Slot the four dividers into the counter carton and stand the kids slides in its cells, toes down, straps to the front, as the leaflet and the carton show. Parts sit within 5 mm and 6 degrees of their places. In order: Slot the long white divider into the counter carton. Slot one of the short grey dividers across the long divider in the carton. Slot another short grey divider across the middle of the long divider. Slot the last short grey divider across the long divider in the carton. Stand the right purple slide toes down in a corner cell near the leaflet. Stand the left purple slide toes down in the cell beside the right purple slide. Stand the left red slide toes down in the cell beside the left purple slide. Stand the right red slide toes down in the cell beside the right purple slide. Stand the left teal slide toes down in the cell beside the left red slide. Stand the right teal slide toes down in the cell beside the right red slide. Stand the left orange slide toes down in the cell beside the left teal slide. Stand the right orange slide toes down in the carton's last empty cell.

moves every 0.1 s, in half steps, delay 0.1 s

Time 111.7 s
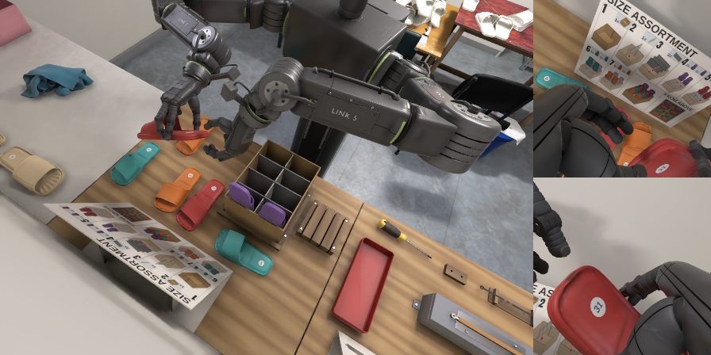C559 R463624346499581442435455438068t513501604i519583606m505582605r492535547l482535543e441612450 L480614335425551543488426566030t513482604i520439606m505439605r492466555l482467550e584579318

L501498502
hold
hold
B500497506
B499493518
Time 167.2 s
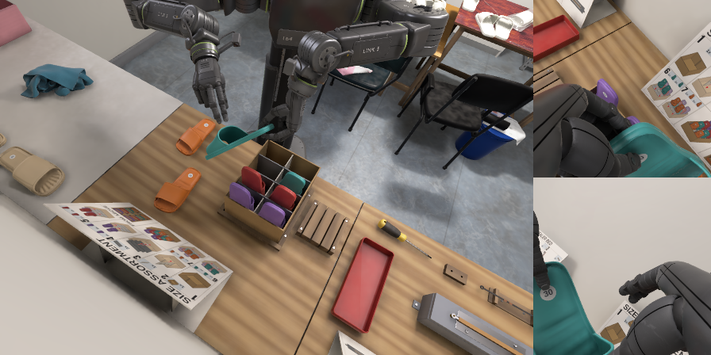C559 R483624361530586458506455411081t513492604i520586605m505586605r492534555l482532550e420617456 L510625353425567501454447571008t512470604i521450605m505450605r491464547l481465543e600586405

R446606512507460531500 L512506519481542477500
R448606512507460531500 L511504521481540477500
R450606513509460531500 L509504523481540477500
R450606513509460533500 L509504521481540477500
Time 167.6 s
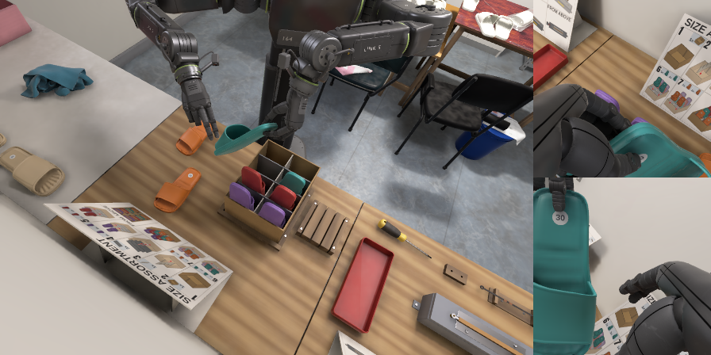C559 R474641363524592468532461414081t513492604i520587605m505586605r492534555l482532550e418617462 L512626356436576509465460585008t512470604i521450605m505450605r491464547l481465543e601586405

R450606511507460532500 L509504521481542477500
R450606511507460532500 L510506519481542477500
R450606511507460532500 L508506518481542477500e499490504
R450608513507460532500 L507506520481540475500
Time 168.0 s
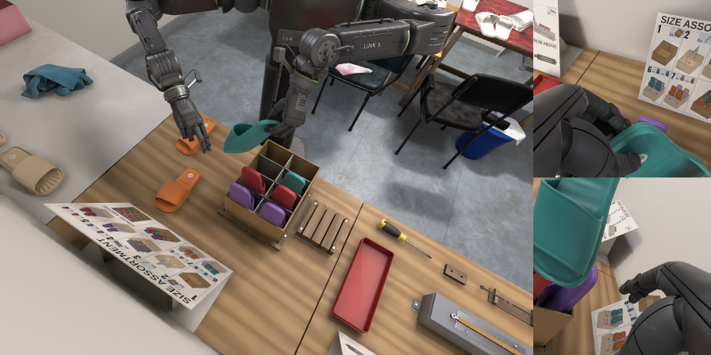C559 R466658364514596476555472421081t513492604i520587605m505586605r492534555l482532550e419619461 L513628359449585514481473594008t512470604i521450605m505450605r491464547l481465543e602585405

R449610514509460533500 L507504520481540475500
R449610514509460533500e510526474 L507504520481542477500
R449612514509460533500 L508504518481542477500
R452616513507462531500 L507506520481542477500
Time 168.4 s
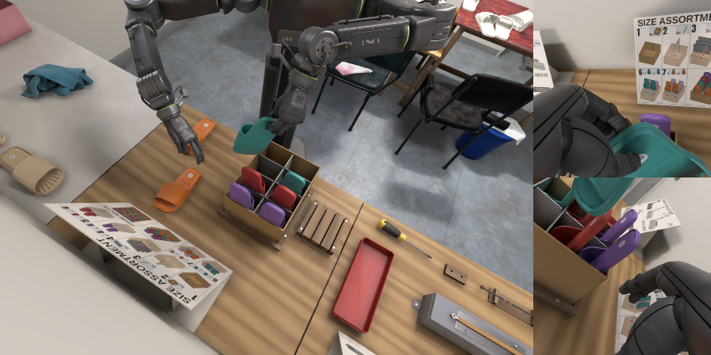C559 R457676366502598482574486434081t513492604i520587605m505586605r492534555l482532550e420623458 L515629361463592514500484599008t512470604i521450605m505450605r491464547l481465543e603583406

R456620512506464526500 L508506518481540477500
R469610509504474519500 L505506520481540477500
R482594508 L505504520481540477500
R493560504 L507504522481542477500
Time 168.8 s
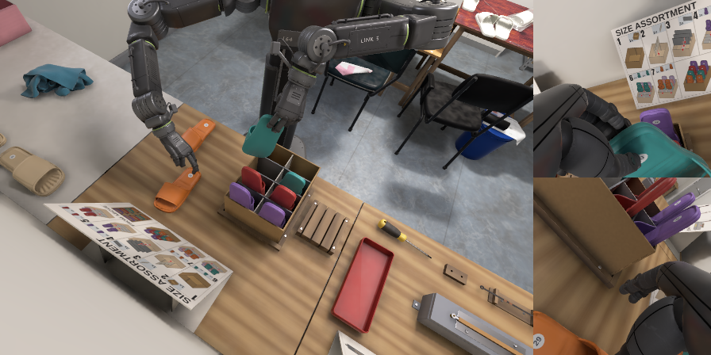C559 R450694367493598484586498449081t513492604i520587605m505586605r492534555l482532550e423630454 L516630364478597511520493598008t512470604i521450605m505450605r491464547l481465543e603582406

R499532504 L507506522481542477500
L509508523481542477500
L507514520483538477500e498494501
L505530512486530482500e494500499
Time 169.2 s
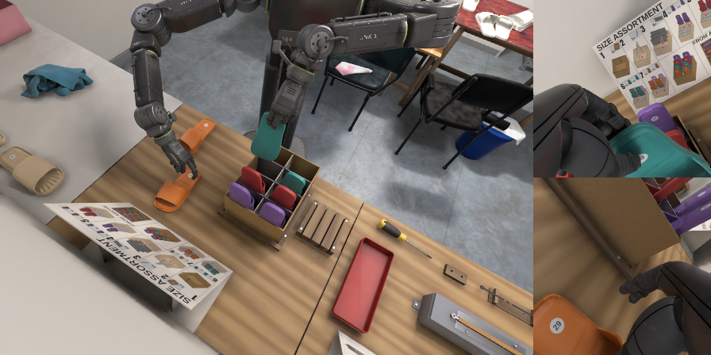C559 R449700368491598484587500450081t513492604i520587605m505586605r492534555l482532550e423631453 L517632367493600504541499591008t512470604i521450605m505450605r491464547l481465543e604582407

L501546506
L500542502495510495500
hold
hold
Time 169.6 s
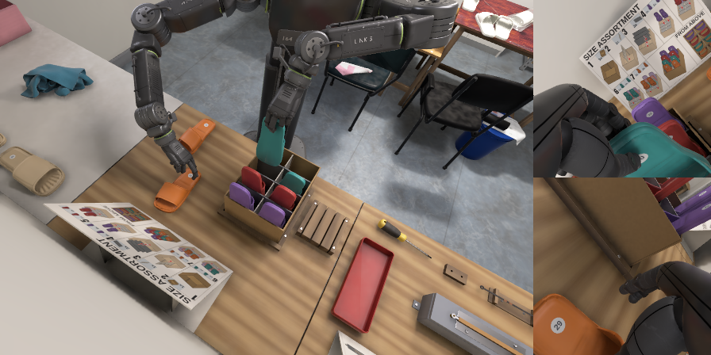C559 R449700368491598484586500450081t513492604i520587605m505586605r492534555l482532550e423631453 L517638367499600500550501586008t512470604i521450605m505450605r491464547l481465543e603583406

hold
hold
R501526502502500500500 L500526498501498502500
R501554502 L498556493503496503500
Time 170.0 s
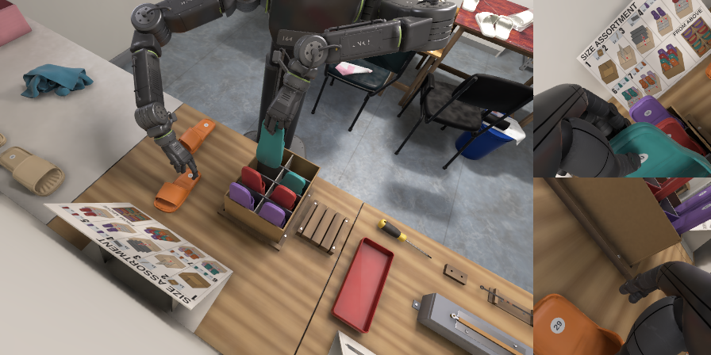C559 R449700368491598484586500450081t513492604i520587605m505586605r492534555l482532550e423632453 L517638367499600499551501586008t512470604i521450605m505450605r491464547l481465543e603583406

R503576503 L496586491503496503500
R503580503 L496600491
R501574502 L496606493e477554484
R501564504t500505501i500498500m500498500 L495606497498498500500
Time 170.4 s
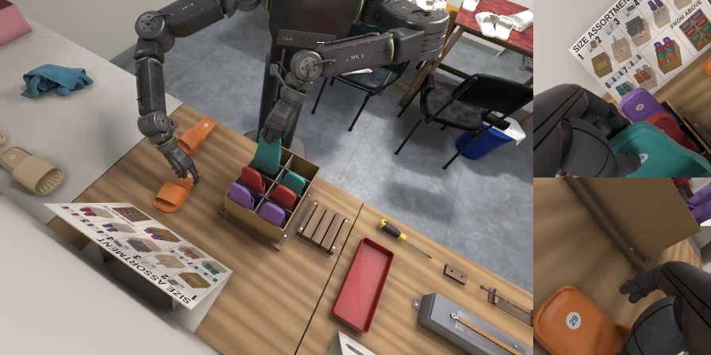C559 R449711368491599485587500450081t513492604i520587605m505586605r492534555l482532550e427638451 L516651365498600501549500587008t512470604i521450605m505450605r491464547l481465543e601591403

R501544502t500507501i500496500m500496500 L492598500497500495500
R501524502t500506500i500496500m500496500 L491590504496500493500
Rt500504500i500496500m500496500 L491578504494500490500
Rt500503500i500495500m500495500 L490566506494500490500
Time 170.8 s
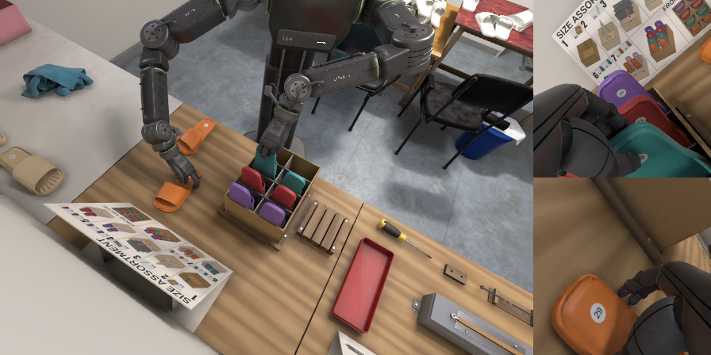C559 R449718368491599485586500450071t513499605i520582605m505582605r492534555l482532550e428641450 L515666365501600500549500587008t512470604i521450605m505450605r491464547l481465543e596599401

Rt500504500 L495546505
Rt500499500i500496500m500501500 Li498508497
Rt500502500i500499500m500499500
Rt500509501i500497501m500496500r500500499l500501499 L501500502498500500500
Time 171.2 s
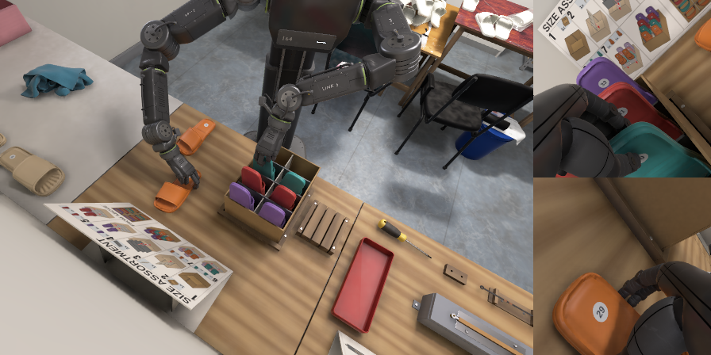C559 R449718368491598485586500450068t513499604i520578605m505581605r492534555l482532550e428641450 L514674365505600498549499587008t512470604i520451605m505450605r491464547l481465543e593602401

Rt500516501i499494501m500492500r500500497l500500498
Rt500517501i499493501 L501498502
Rt500515500i499492500m500492499l501500498
Rr500500498l501501498
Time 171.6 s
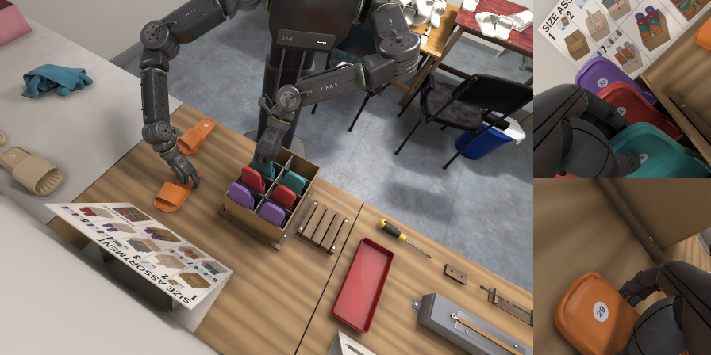C559 R449718368491598485586500450065t513501605i520578606m505579605r492534552l483533548e428641450 L514674365505600497549500587008t512470604i520451605m505450605r491464547l481465543e593602401

Rr500500498
Rr500500498l500500498 L501502502497498497500
L502504500494498492500
Rm500493500r499500498l500500498 L502506500494498492500
L502504500
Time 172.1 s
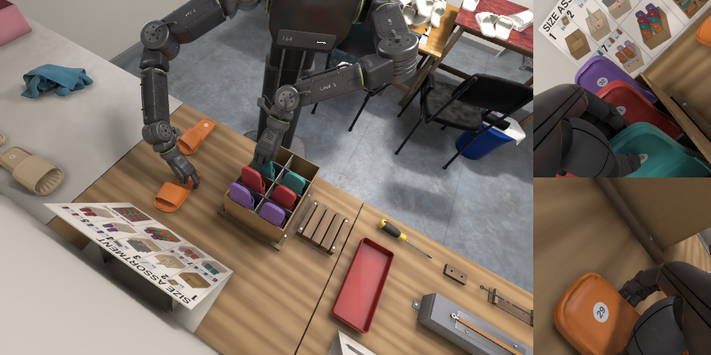C559 R449718368491598485586500450065t513501605i520578605m505579605r492534550l482533545e428641450 L514675365508600495548500588008t512470604i520451605m505450605r491464547l481465543e591602401

L501504502
Ri500493501r500501498l500501499 L501506502499500498500
hold
L501504502
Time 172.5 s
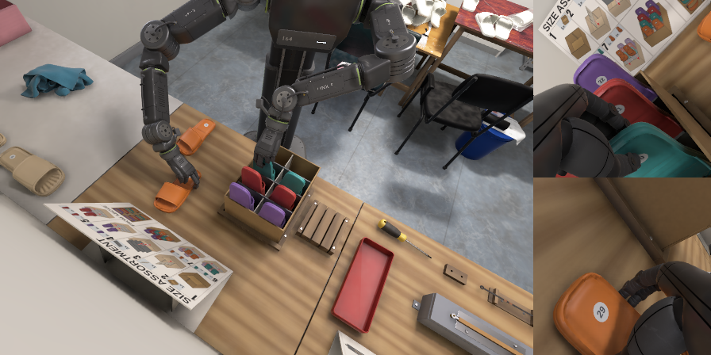C559 R449718368491598485586500450065t513501605i520578606m505579605r492535548l482534544e428641450 L514675365509599494548501588007t512470604i520451605m505450605r491464547l481465543e591603401

hold
Rr500501499l500501499 L503504503
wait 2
R502464500
R502428500 Lt502490497i499505498m500505498
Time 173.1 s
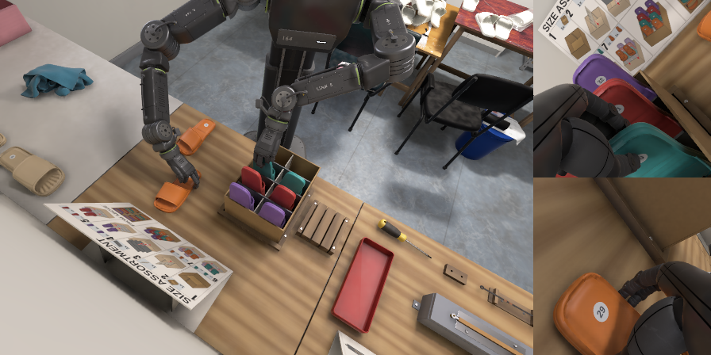C559 R449718368491598485586500450065t513501605i520578606m505579605r492536547l482535543e428641450 L514675365509599494548501588007t512470604i520451605m505450605r491464547l481465543e590603401

R504388499500502498500 Lt501497499i500502499m500502499
R511366497499504496500 L503502503t500501500i500499500m500499500
R525356492498512489500e473438518 Lt500501500i500499500m500498500
R539354483496518483500e478444513 Lt500501500i500498500m500498500e496498499
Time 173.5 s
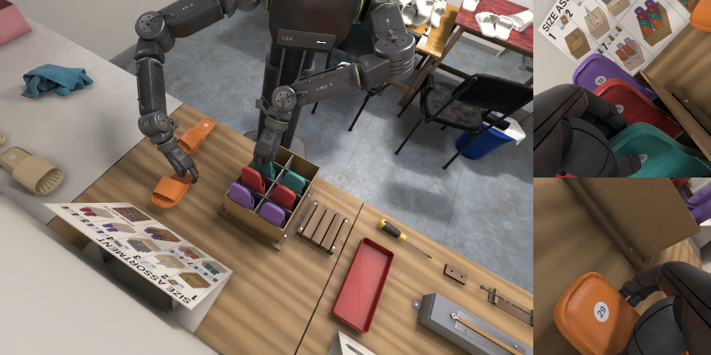C559 R450702367492599485586499449065t513501605i520578606m505579605r492536547l482535543e424632453 L514676365509599494548501588010t512472604i520450605m506449605r491464547l481465543e590603401

R555358478493526476500 Lt500502500i500497500m500497500
R566362473492532471500 Lt500506500i500494500m500495500r500501501l500500501
R574366473491536467500 Lt500508500i500492500m500492500
R579366472491536467500 Lt501507500i500493500r500501505l501502504
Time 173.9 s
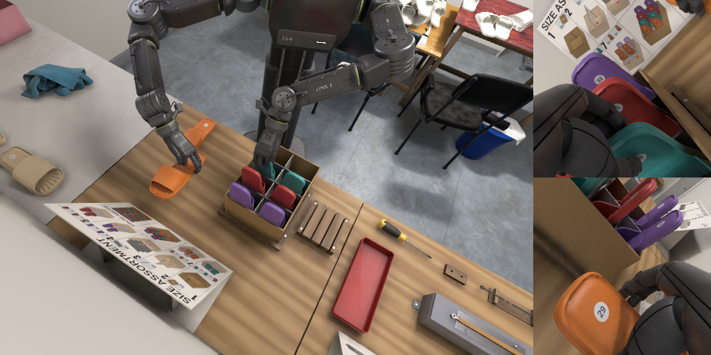C559 R458681364501598482577488437065t513501605i520578606m505579605r492536547l482535543e421625455 L514676365509599494548500588019t512476604i520445605m506445605r491465547l481465543e590602401

R580370474490538465500 Ll501503504
R580372476490538465500 L501492502l501501504
R579374478490540463500 L499464504r500500502l500500503
R579378480490538463500 L497430505500498502500
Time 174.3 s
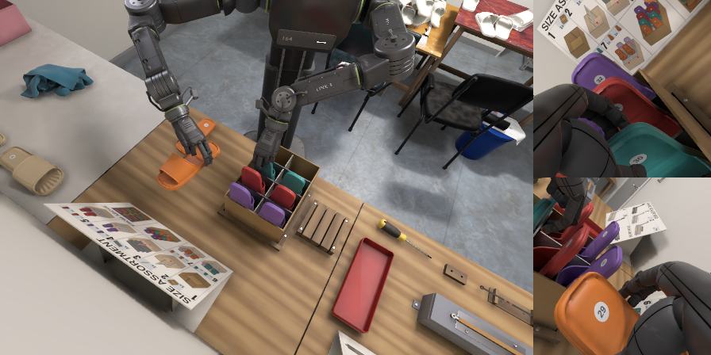C559 R470661359514596476559472424065t513501605i520578606m505579605r492536547l482535543e421622454 L514675365509599494548500588029t513481604i520440605m506440605r491466552l482467548e590602402

R580380482489538462500 L504394501503494505500r500500502e517442508
R580382484488540464500 L515372497506488510500l501500501e530432511
R577384486488540464500 L535364490510478517500r500500502e549434512
R577386486490540463500 L554366482513468522500e565442514
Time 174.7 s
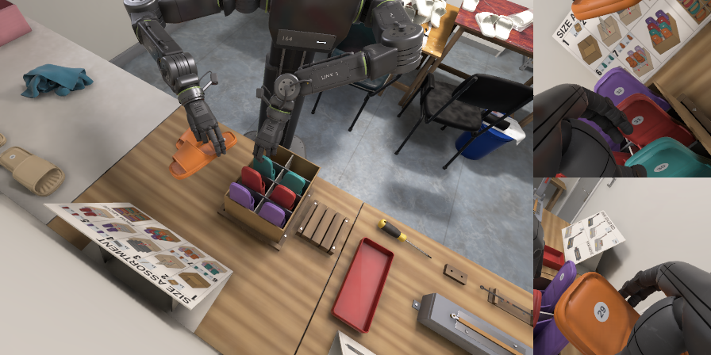C559 R483643355526591467536459416065t513501605i520578606m505579605r492536547l482535543e422621451 L514660365507600496545501589030t513482604i520440605m506440605r491466554l482467549e595592403

R577388486490540463500t502515500m500492500r500501500 L565370477516462527500e570450515
R577388486490540463500 L571372472516458527500r500501501
R577388486488540464500e543508424 L569374471518458527500
R577388486488540464500e554504414 L566376473518458529500
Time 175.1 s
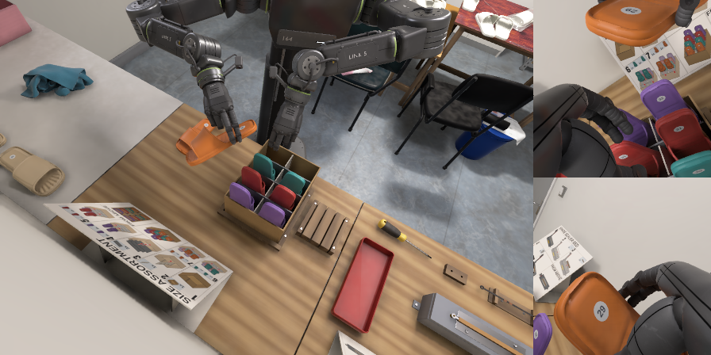C559 R495625352535583457509451413065t514501605i520578606m505579605r492536547l482535543e427623441 L523640361493600504526498597030t513482604i520440605m506440605r491466556l482467550e606585406

R579388486488540464500 L563382476518458529500
R577390488490540465500t499515500 L559388477518458529500
R570402490491534469500 L553394478518458529500
R557420493492528475500e562478431 L546400478518458527500e522466522
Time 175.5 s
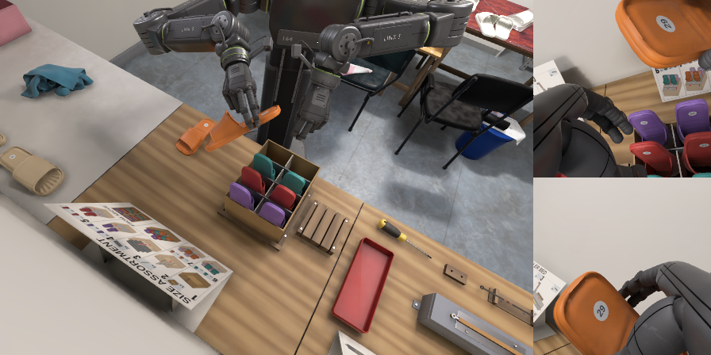C559 R506608349539574445481447417065t514501605i520578606m505579605r492536547l482535543e437622427 L532622357476597510504491599030t513482604i520440605m506440605r491467556l482467550e614580409

R538448497494518484500e541478456 L540408481518458527500e513458524
R520470501 L530414485516458527500e505460522
L522422487516458528500e500464518
L513430489516458528500e493464519
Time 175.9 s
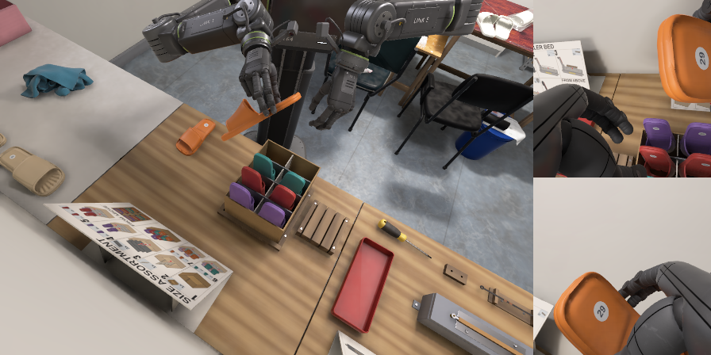C559 R512600348539568439468447421065t513501605i520578606m505579605r492536547l482535543e442620422 L537608353460591511484481597030t513482604i520440605m506440605r491467556l482467550e616574412

L505440489518458529500e488468516
L498448491518458529500
L491456494518458529500
L484462496516456528500
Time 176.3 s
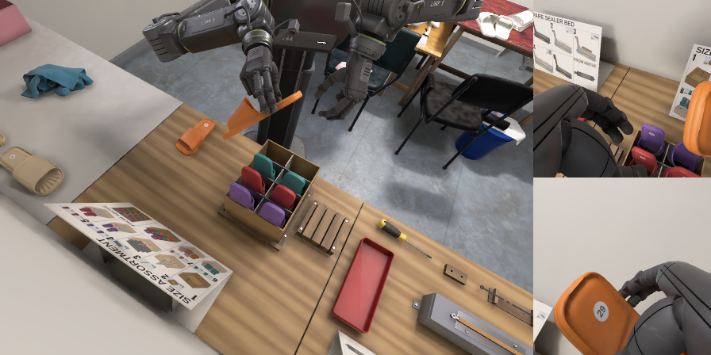C559 R512600348540568438468447421065t513501605i520578606m505579605r492536547l482535543e442619422 L537598351444582509467468589030t513482604i520440605m506440605r491467556l482467550e614569414

L480468497516456528500
L478470499516458528500
L476472498518458529500
L476474498516460527500
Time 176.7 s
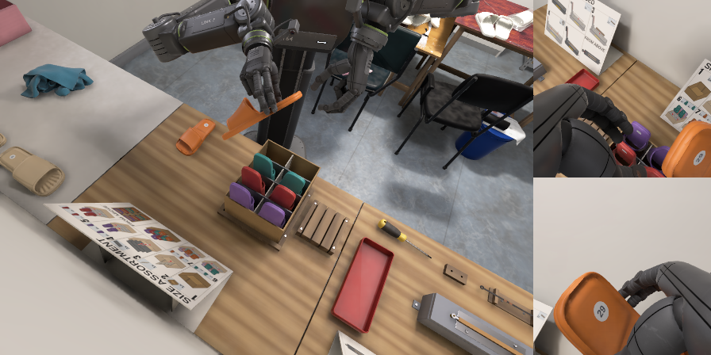C559 R512600348540568438468447421065t513501605i520578606m505579605r492536547l482535543e442620422 L533593350431572501454455576030t513482604i520440605m506440605r491467556l482467550e611568415

L480476499515464524500
L484480500512470519500
L489486502
L495492503504490507500
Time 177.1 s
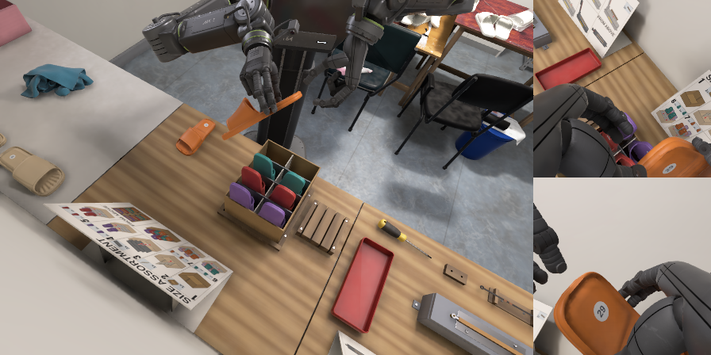C559 R512600348539568438468447421065t513501605i520578606m505579605r492536547l482535543e442620422 L530589349423563492447443563030t513482604i520440605m506440605r491467556l482467550e608567415

hold
hold
hold
L481510502497498497500
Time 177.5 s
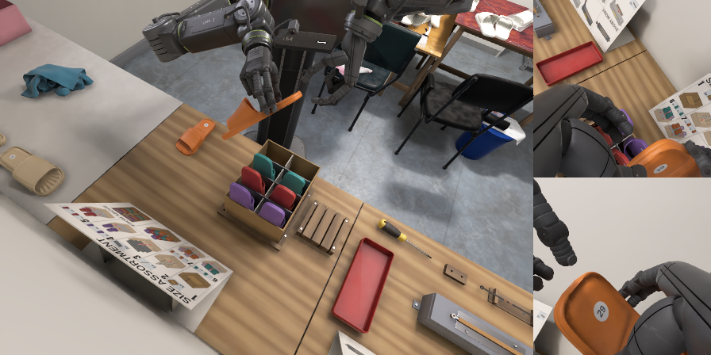C559 R512600348540568438468447421065t513501605i520578606m505579605r492536547l482535543e442620422 L529589349422562491446441560030t513482604i520440605m506440605r491467556l482467550e608567415

L461522499495498495500t500498500i500502500m500502500e458500496
Rt499515500 L450534496t500496500i500504500m500504500
L450536496t500496500
L466526498t500496500i500504500m500504500
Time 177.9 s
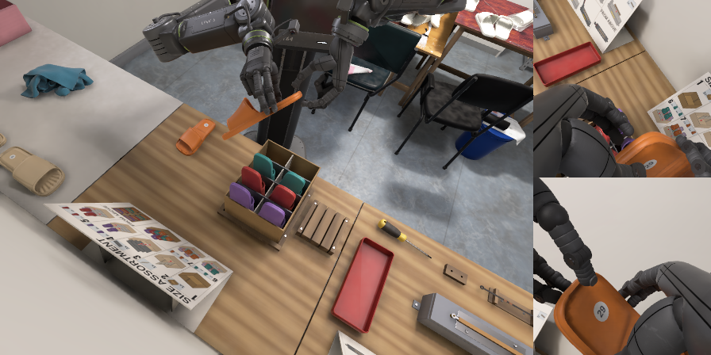C559 R512600348539568438468447421065t513501605i520578606m505579605r492536547l482535543e442620422 L523593348423563489445443561023t513479604i520443605m506443605r491467556l482467550e602568414

Lt500496500i500503500m500504500
Li500504500m500504500
L501500504500500500500t500497500i500504500m500504500
R503498503 Lt500497500m500504500
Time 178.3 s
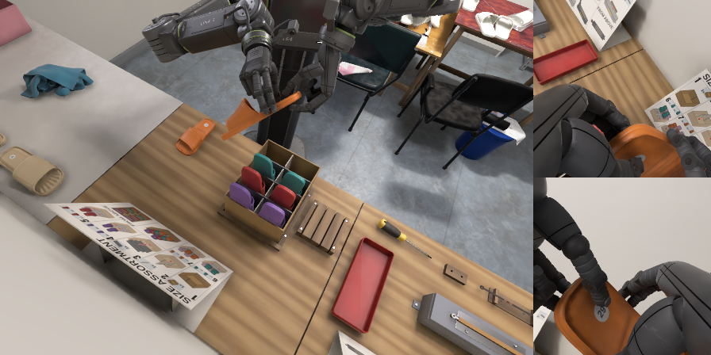C559 R512600348539568438468447421065t512501605i520578606m505579605r492536547l482535543e442620422 L520595348423563489444444561015t513475604i520447605m506448605r491467556l482467550e600568413

Lt500496500i500504500m500504500
Lt500496500i500504500m500505500
Rt500511500i500495500m500494500 Lt499500500i500504500m500499500
Rt500504500i500498500m500498500 Lt500497499i499500500m499501499
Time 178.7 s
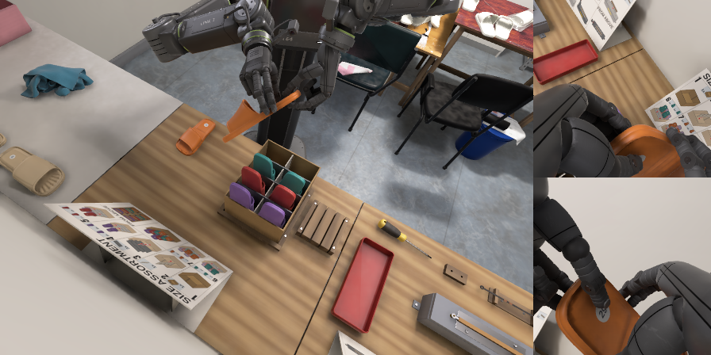C559 R512600348540568438468447421065t512501605i520578606m505580606r492536547l482535543e442620422 L520595348424564489444444561010t513473605i521451605m506450606r491467556l482467550e600568413

Rt501500500i500501500m500501500 Lt501490497i499502499m499504498r500500498l500500499
Rt500499500i500502500 Lt502485495i498505498m499507497l500500498
Rt500499500i500502500m500502500 Li499506497r500500497
Rt500498500i500502500m500503500 Lt501486495i499507497m500507497l501500498
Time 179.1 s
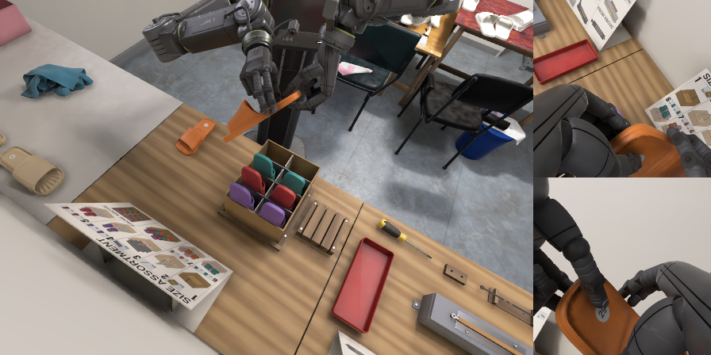C559 R512600348540568438468447421069t512499604i520580605m505581606r492536547l482535543e442620422 L520595348424564489444444561008t513471604i519450605m505451605r491467554l482467548e600568413

Rt500494500i500505500m500506500r500499501l500499501 Lr500500498l501499498
Rt500492499m500507500 Li499507498r500500498
Ri500505499r500498505l500498504 Lr500500498l500500498
Ri500504499r500499503l500499503
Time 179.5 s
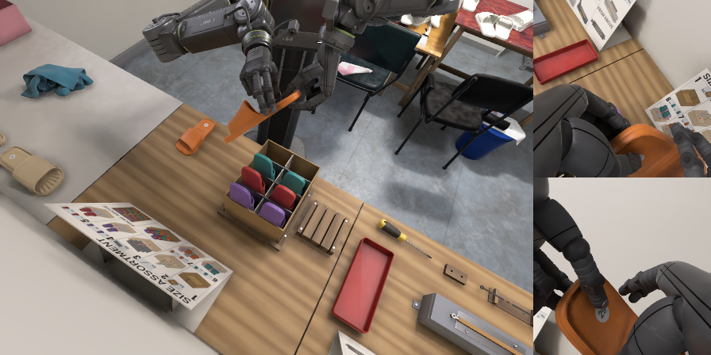C559 R512600348539568438468447421081t512492604i520586605m505588606r492535549l482534544e442620422 L520595348424564489444444561008t513471604i520450605m505451605r491467551l482466546e600568413

Rt501498500r500499506l501499505 Lr500500498l500500498
hold
hold
Rr500500502l500500501 Lr500499498l500499499
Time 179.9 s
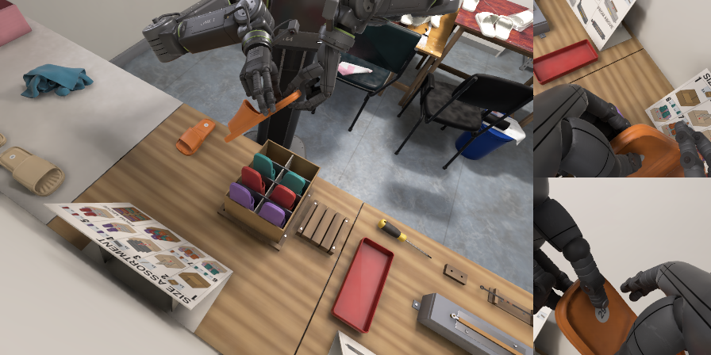C559 R512600348539568438468447421081t513490603i520589604m505589606r492534555l482533550e442620422 L520595348424564489444444561008t513471604i520450605m505451605r492466548l482466544e600568413

Rl500500501
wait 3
R501494506
R490476522e483472512
R475456545t500502501i500498501m500498500e461446532 L506502501
R455446574501496504500t500506502i499496501r500500499e437424563 L515514496497506497500e501506496
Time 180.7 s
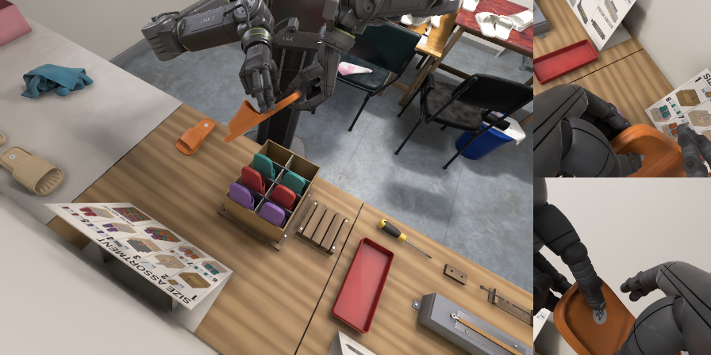C559 R511597350539568438468447421081t513490604i520588605m505589606r492534556l482533550e440616423 L520595348424564489444443561008t513471604i520451605m505451605r492466548l482465543e600568413

R440456595503488511500t500502501i500498501r499500500e423436588 L529528492494512492500e521514491
R435498599505478520500e416466611 L535538500489524485500e533516490
R436544596508470527500i500501500e418498626 L535540510486532480500e541516491
R440582588511464531500 L533540518485540478500e542512496
